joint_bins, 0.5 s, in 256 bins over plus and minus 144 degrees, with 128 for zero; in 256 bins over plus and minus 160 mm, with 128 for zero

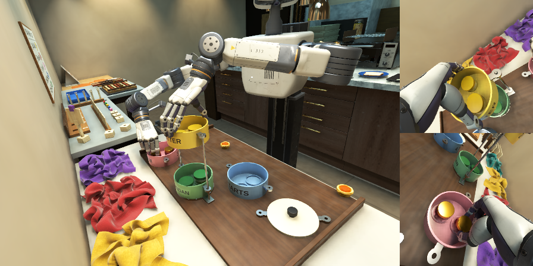R joints 76 32 -80 59 108 -61 -55, 673 -158 52, 0 0 -100, 30 95 0, 22, tips 15 20 124, 15 71 125, 6 44 68, -10 41 60, -22 41 54. L joints 94 28 -81 82 65 -75 46, 681 93 244, 1 1 -100, -99 16 -1, 96, tips 15 23 118, 21 -115 119, 4 -114 121, -13 -110 120, -28 -104 103. Torso joints 646. Base. Camera 1019 556 488, -58 -69 -43, -73 68 -10

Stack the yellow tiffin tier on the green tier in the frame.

128 128 128 128 128 128 128 21 128 128 128 128 128 128 128 128 128 128 128 128 128 128 128 128 128 127 128 128 129 129 255 128 128 128 128 128 128 128 128 128 128 128 128 128 128 128 129 128 128 128
